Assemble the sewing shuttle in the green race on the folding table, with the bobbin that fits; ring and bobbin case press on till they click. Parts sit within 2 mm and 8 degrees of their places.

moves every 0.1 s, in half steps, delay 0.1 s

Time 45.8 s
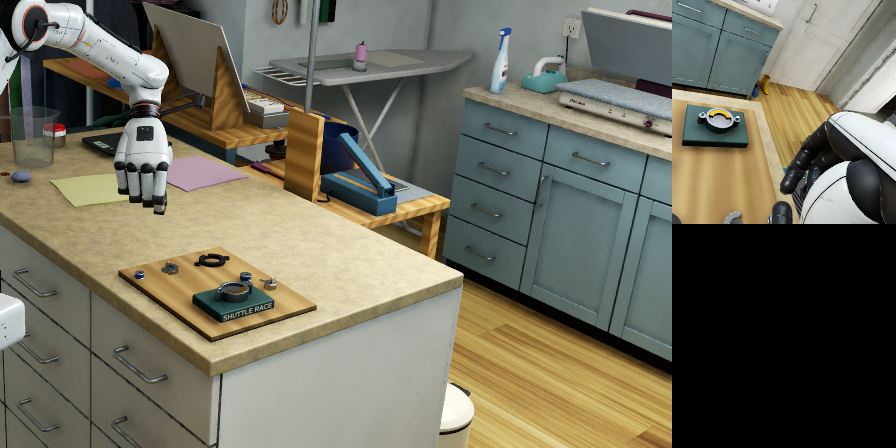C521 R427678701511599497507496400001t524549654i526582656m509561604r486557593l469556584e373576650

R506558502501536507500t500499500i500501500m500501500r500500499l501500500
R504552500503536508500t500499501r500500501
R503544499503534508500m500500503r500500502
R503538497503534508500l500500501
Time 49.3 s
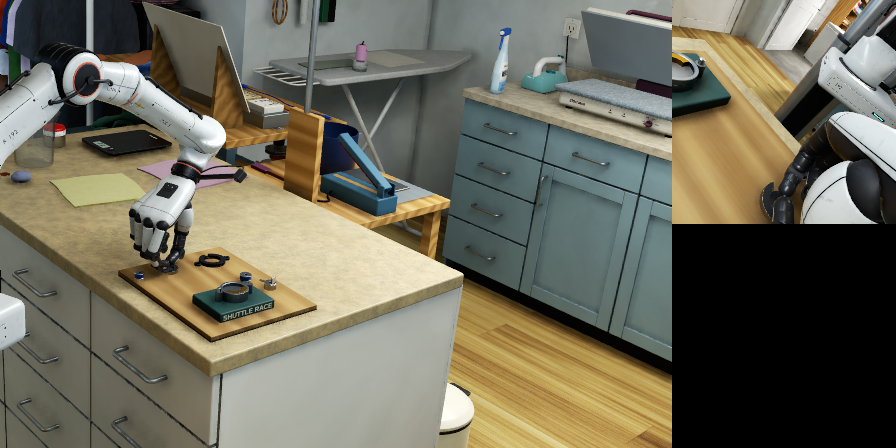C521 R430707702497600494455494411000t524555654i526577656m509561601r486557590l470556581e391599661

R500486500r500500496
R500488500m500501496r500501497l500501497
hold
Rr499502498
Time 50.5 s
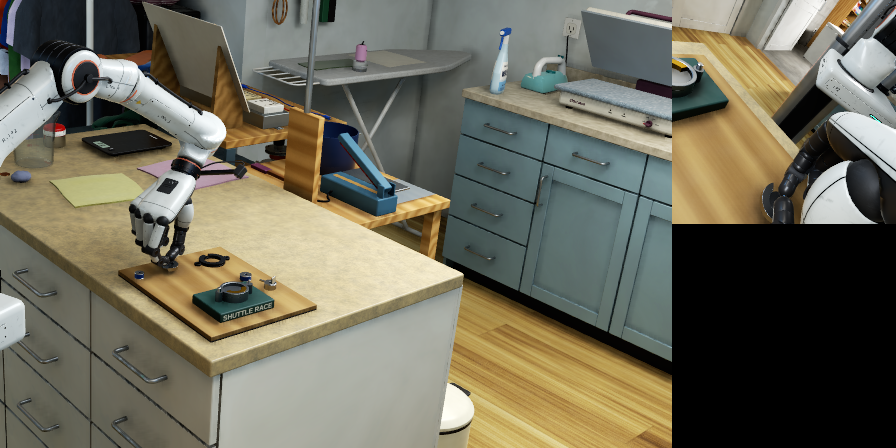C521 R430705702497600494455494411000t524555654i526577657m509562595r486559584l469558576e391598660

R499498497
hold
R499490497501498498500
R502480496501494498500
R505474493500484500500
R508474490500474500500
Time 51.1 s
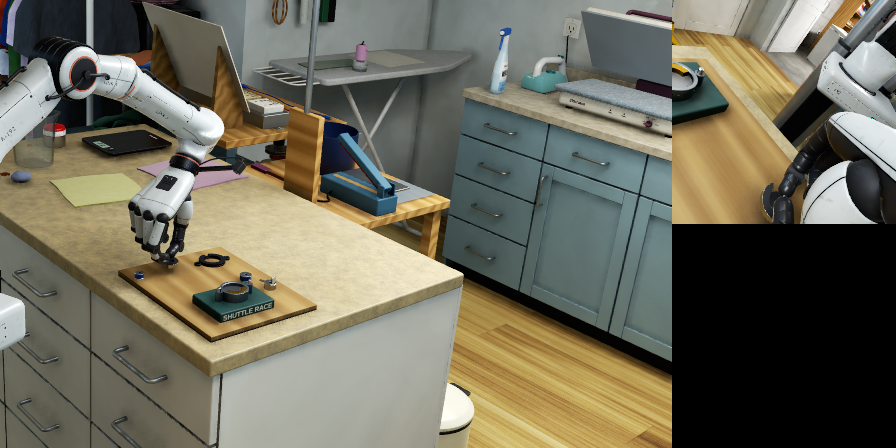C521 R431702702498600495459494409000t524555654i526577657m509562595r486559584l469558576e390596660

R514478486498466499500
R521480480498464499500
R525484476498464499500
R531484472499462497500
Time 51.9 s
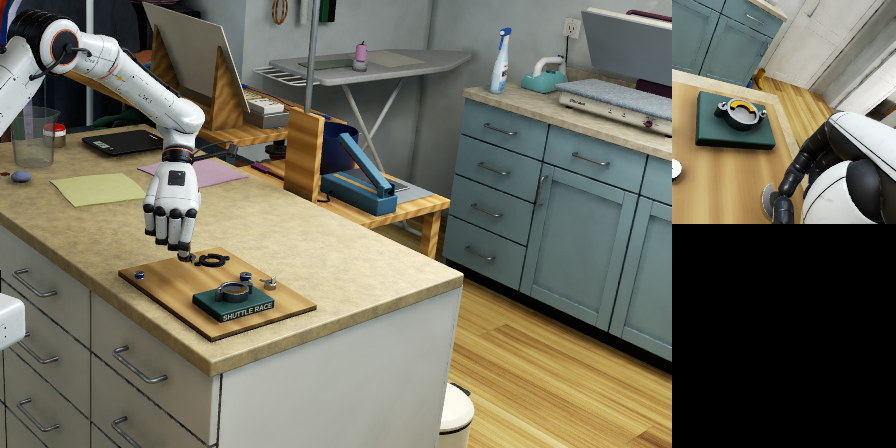C521 R442696692502600494512494401000t524555654i526577657m509562594r486559584l469558576e384584653

R535496467499464497500
R535496467499464497500
R535496467499462497500
R535498467500462496500
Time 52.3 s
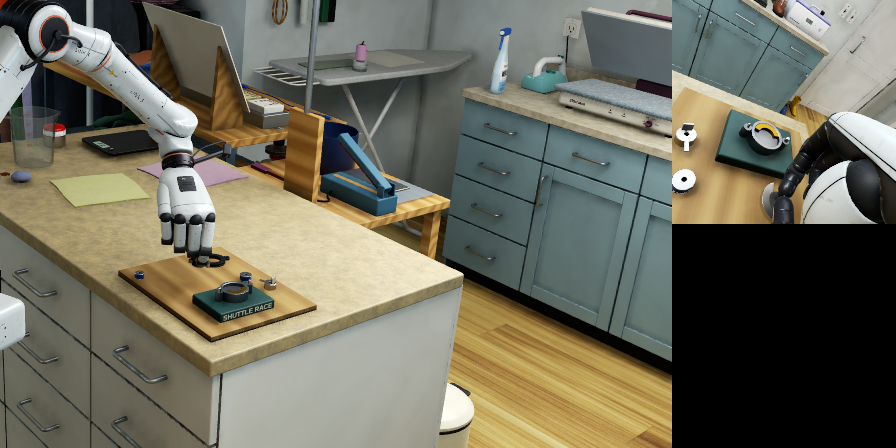C521 R450696685505600495540494408000t524555654i526577657m509562594r486559584l469558576e382577646

R535498467502464496500
R533498466502464496500
R532498468501462498500
R529498471499462497500
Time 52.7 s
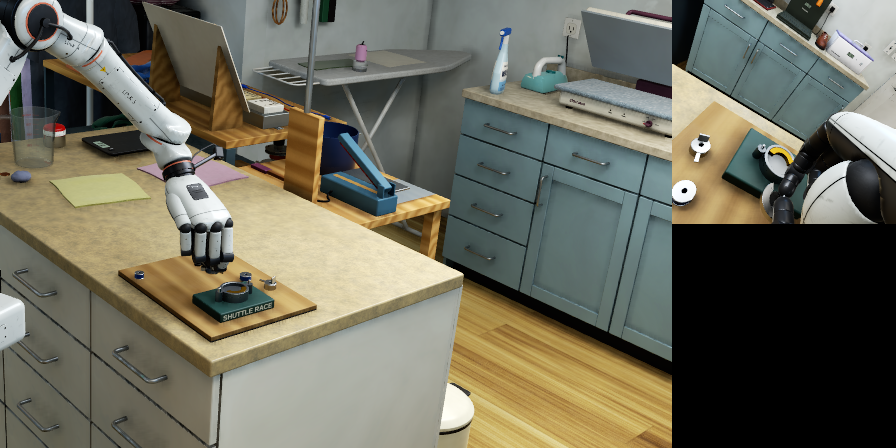C521 R458696678507600497564493423000t524555654i526577657m509562594r486559584l469558576e379571638

R528496473502464496500
R526498474502464496500
R523498475501462498500
R520498478501462498500
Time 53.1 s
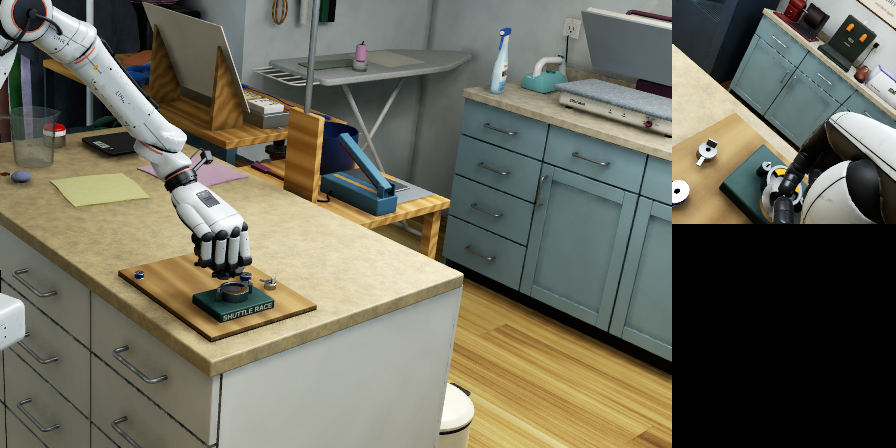C521 R464696673508600499583493445000t524555654i526577657m509562594r486559584l469558576e378566631

R516496481503464497500
R516498483503464497500
R515498484503464497500
R512498486503464499500
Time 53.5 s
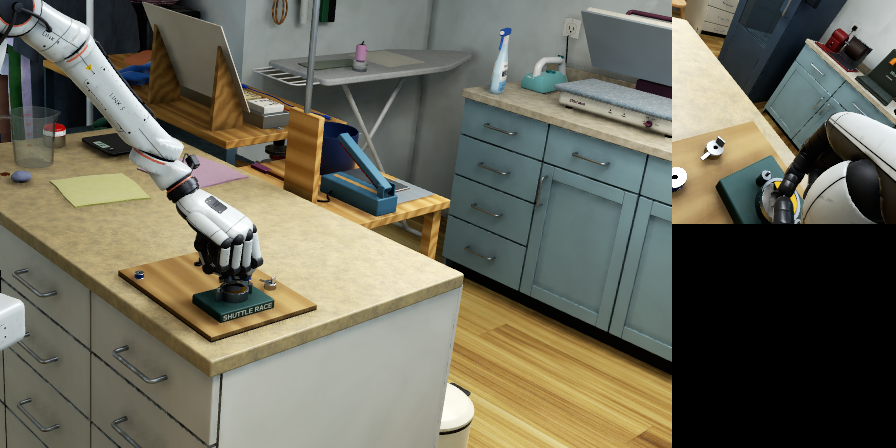C521 R468696669509600503595492471000t524555654i526577657m509562594r486559584l469558576e376563623

R509498489501470498500
R506496491501480498500
R502498494503490499500
hold
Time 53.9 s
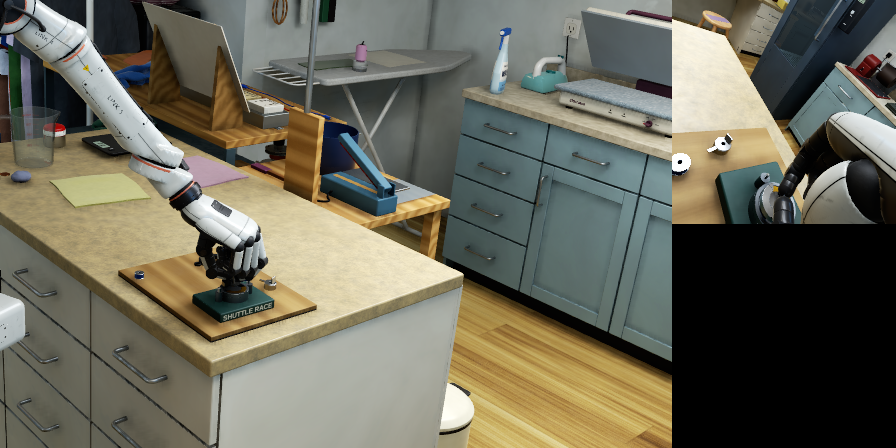C521 R470696667509600505599492490000t524555654i526577657m509562594r486559584l469558576e375561618

hold
hold
R501500498t501503499
R502502496
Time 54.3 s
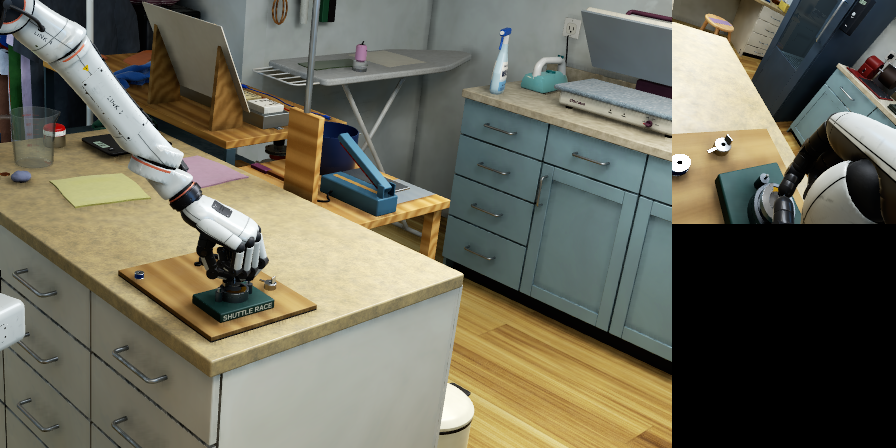C521 R471696667509599506599491490000t524555654i526577657m509562594r486559584l469558576e375561617

R501504498503500499500
R501506498
R499508497
R498508499
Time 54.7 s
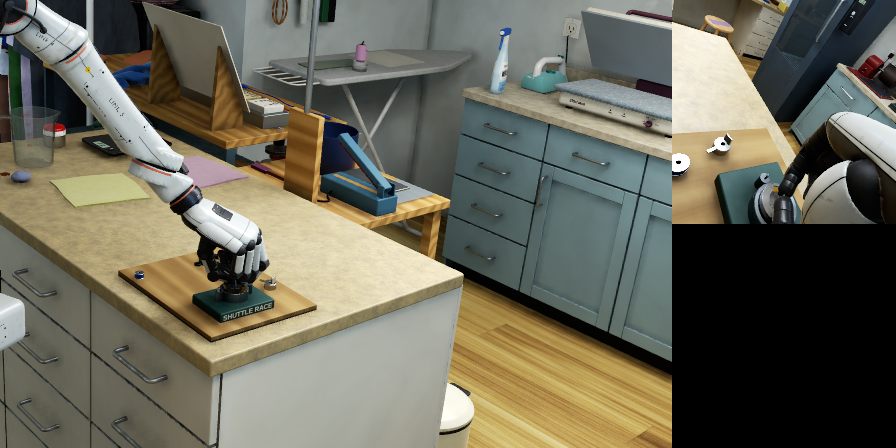C521 R471697667510599507599491490000t525555654i526577657m509562594r486559584l469558576e376561618

R498508499
R498508499
hold
R500504500
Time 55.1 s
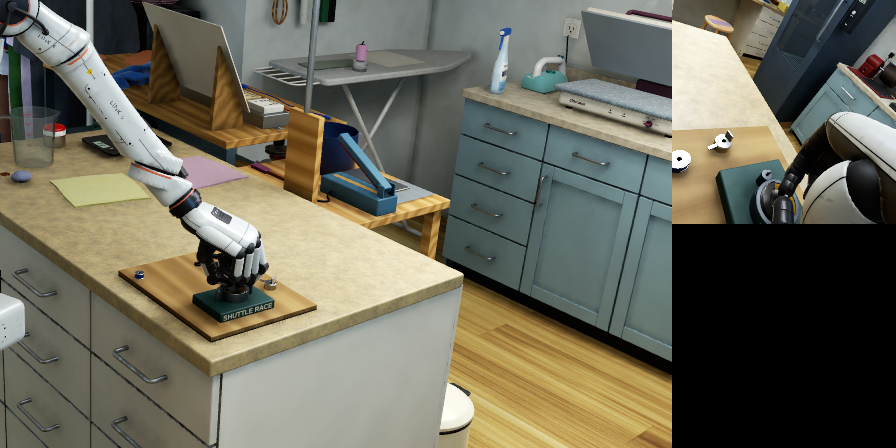C521 R471699667510599507599491490000t524555654i526577656m509562594r486559584l469558576e377562618

hold
hold
R499498502
R499492502
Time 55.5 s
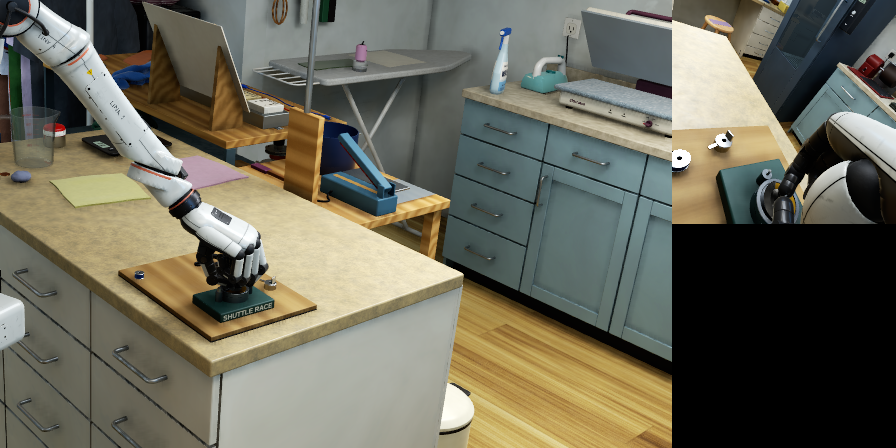C521 R471699667510599507599491490000t524555654i526577656m509562594r486559584l469558576e377562619

R500490500
R500488500
R500486500
R498486499
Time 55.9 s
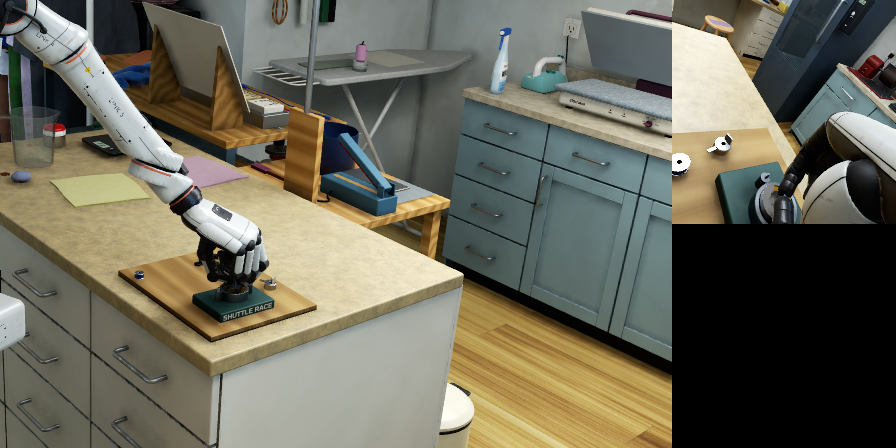C521 R471697667510599507599491490000t525555654i526577657m509562594r486559584l469558576e376561618

hold
hold
hold
R501502498498500504500
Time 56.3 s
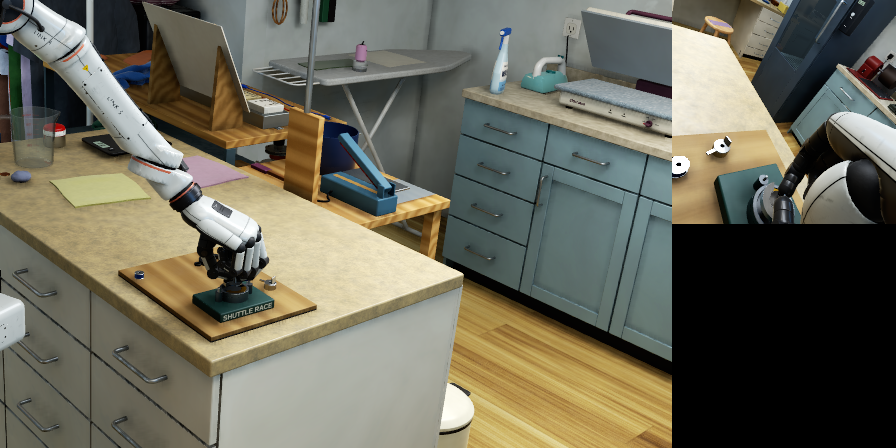C521 R471695667510599507599491490000t525555654i526577657m509562594r486559584l469558576e375561617

R501504498497500507500
R501506498
R498508499
R498510499
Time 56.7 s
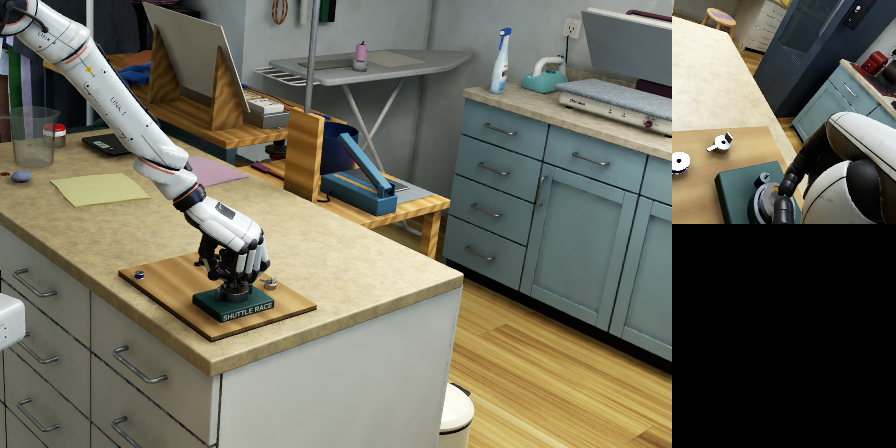C521 R471697667506600505599494490000t525555654i526577657m509562594r486559584l469558576e376561618

R498508499
R498508499
R498508499
R500506500
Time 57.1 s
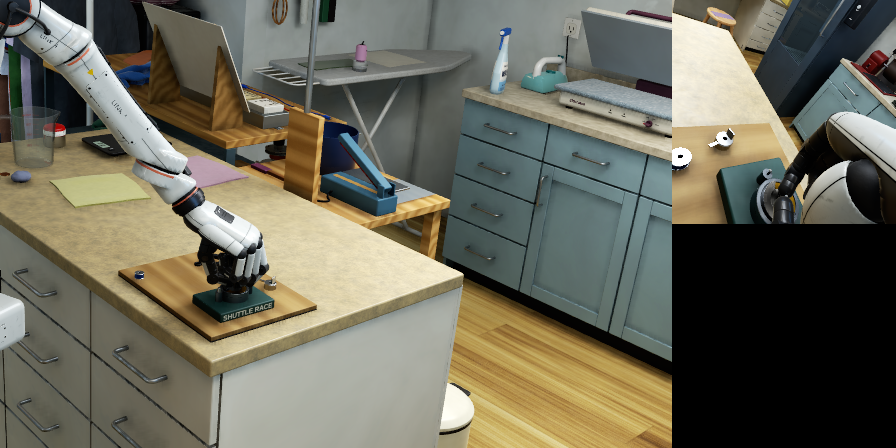C521 R471699667506600505599494490000t524555654i526577656m509562594r486559584l469558576e377562619

hold
hold
R500498500
R500494500
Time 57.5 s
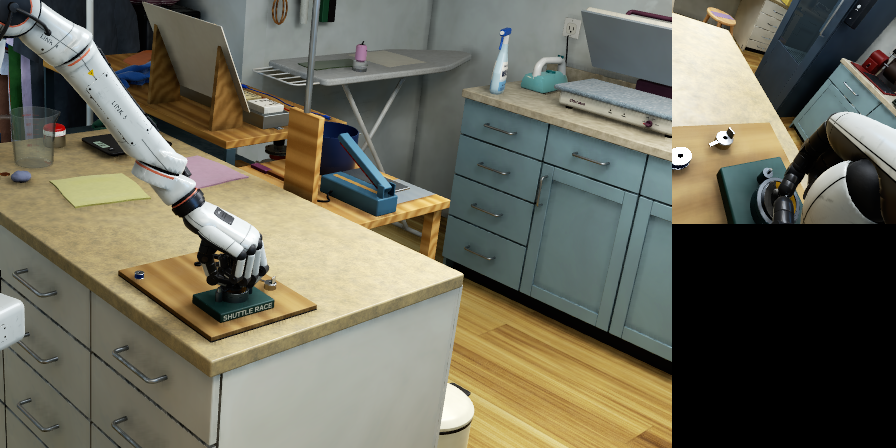C521 R471699667506600505599494490000t524555654i526577656m509562594r486559584l469558576e377562619

R500490500
R500486500
R500486500
R498488499
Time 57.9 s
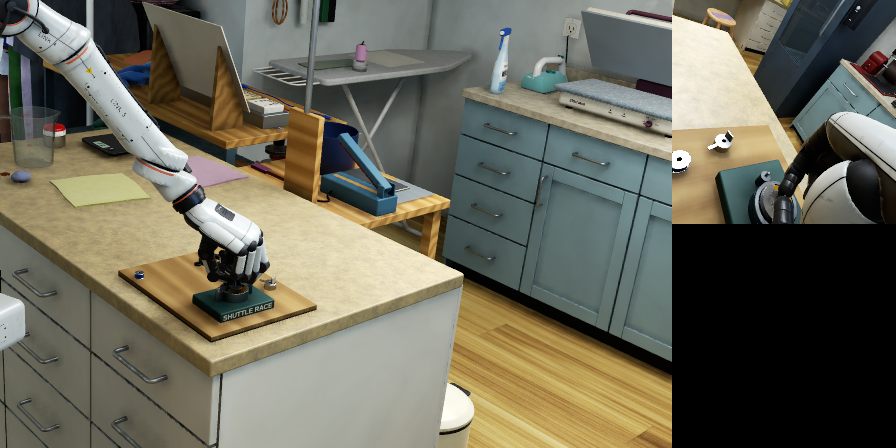C521 R471697667506600505599494490000t525555654i526577657m509562594r486559584l469558576e376562618

hold
hold
hold
R500498500493500497500
R499496502485498494500
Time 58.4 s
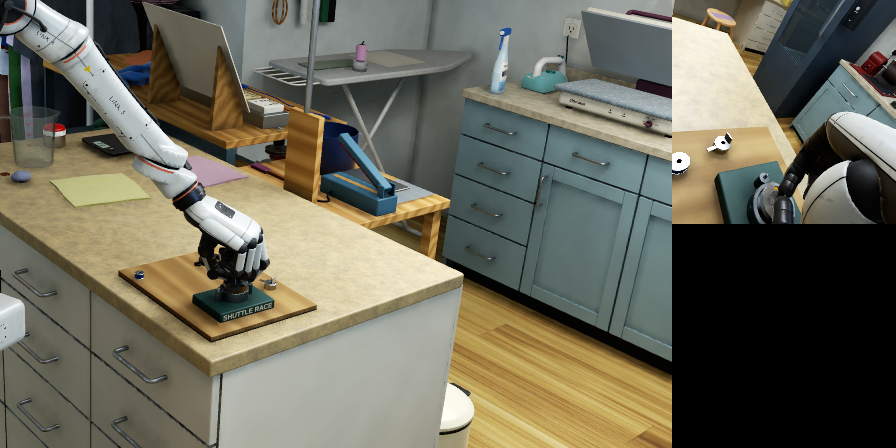C521 R471696667506600505599494490000t525555654i526577657m509562594r486559584l469558576e376561617

R498498504481498492500
R499500502481498494500
R500500500481496494500
R498498499483498493500
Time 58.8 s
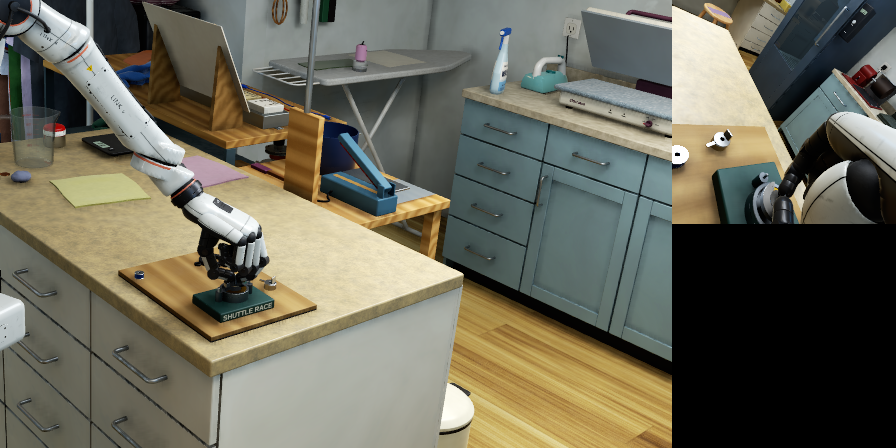C521 R471696667511599493599489493000t525555654i526577657m509562594r486559584l469558576e376562621

R498498499491500496500
hold
hold
hold
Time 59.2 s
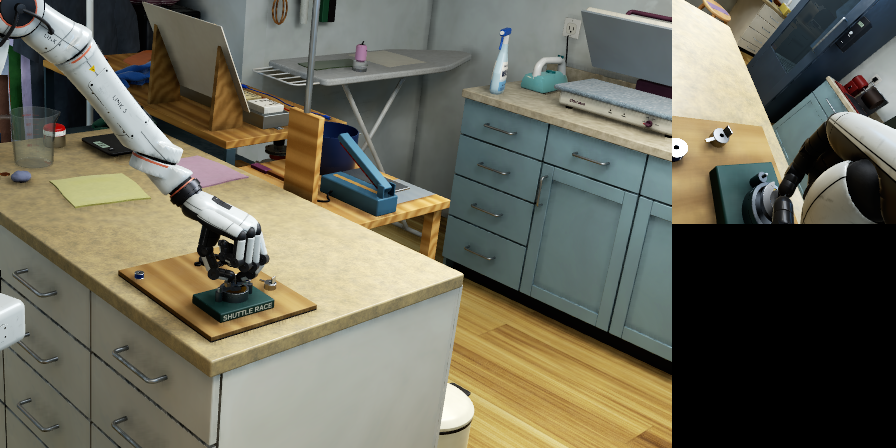C521 R471696666513598485599486495000t525555654i526577657m509562594r486559584l469558576e377563623

R498500499500498500500
R498504499
R498506499
R498508499
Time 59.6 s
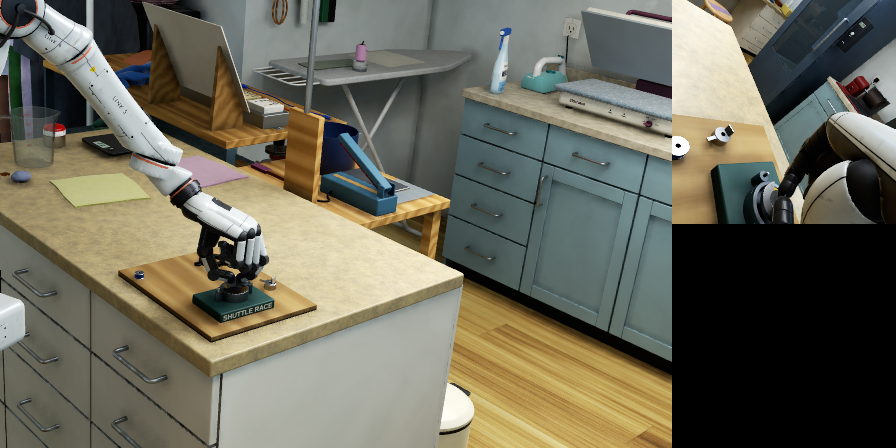C521 R471696666513598485599486495000t525555654i526577657m509562594r486559584l469558576e377563623

R498508499
R499506497
R499508497
R499510497
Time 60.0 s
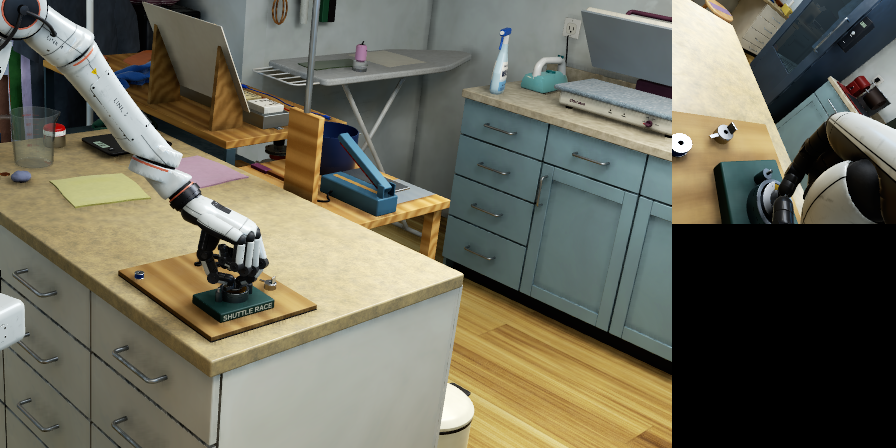C521 R471698666514598485599486496000t525555654i526577657m509562594r486559584l469558576e378564624

R501510498
hold
hold
R500504496
R500498496
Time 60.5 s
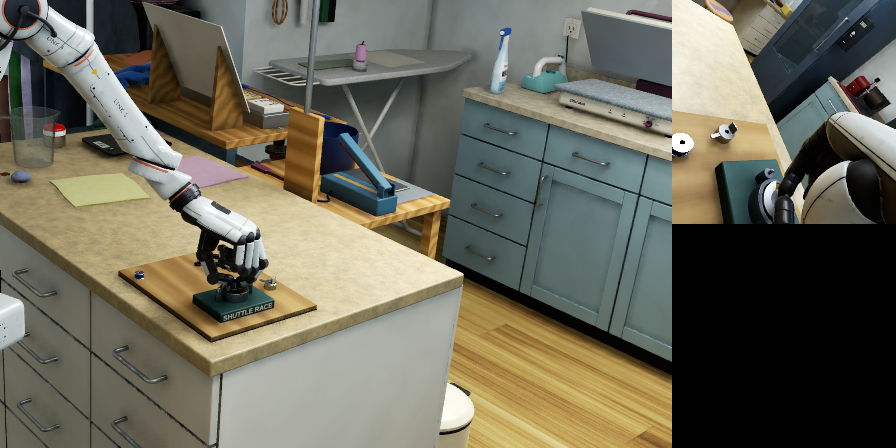C521 R471698667514598485599485496000t524555653i526577656m509562594r486559584l469558576e378564624

R501494498
R501492498
R501488498
R498486499
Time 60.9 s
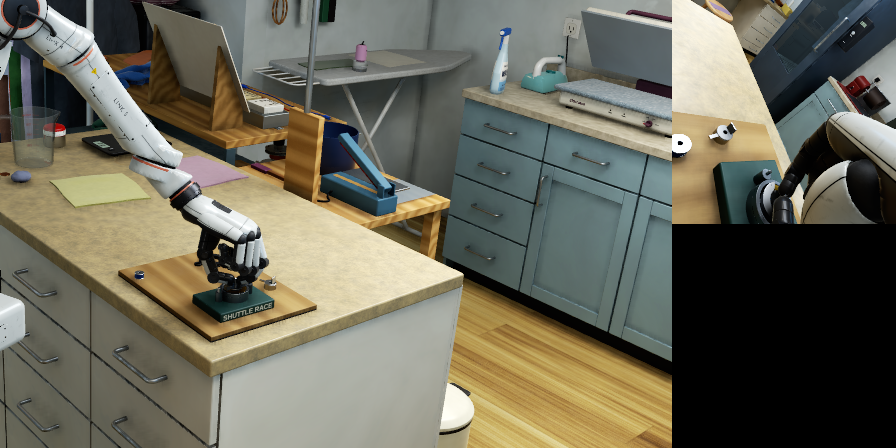C521 R471697666513598485599486496000t525555654i526577657m509562594r486559584l469558576e378564624

R498490499
hold
hold
R499500497509502504500
